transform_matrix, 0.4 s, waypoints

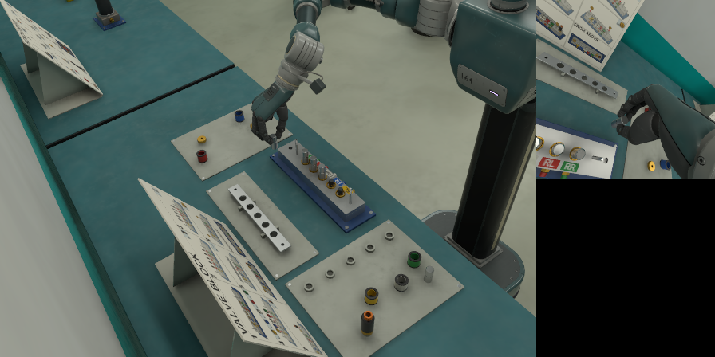R 515 -244 937, 0 0 -100, 99 -15 0, 10, tips 15 35 125, 24 59 126, 7 60 125, -10 42 58, -22 41 52. Base. Camera 957 577 1733, -31 -63 -71, -84 54 -11
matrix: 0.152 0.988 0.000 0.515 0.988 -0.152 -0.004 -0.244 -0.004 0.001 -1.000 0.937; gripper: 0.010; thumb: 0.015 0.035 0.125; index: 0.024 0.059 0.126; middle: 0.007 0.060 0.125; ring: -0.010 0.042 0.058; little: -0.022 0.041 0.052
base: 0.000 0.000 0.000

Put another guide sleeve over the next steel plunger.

matrix: 0.029 1.000 -0.004 0.461 1.000 -0.029 0.000 -0.116 -0.001 -0.004 -1.000 0.929; gripper: 0.000; thumb: 0.016 0.043 0.122; index: 0.023 0.053 0.124; middle: 0.006 0.057 0.124; ring: -0.011 0.042 0.058
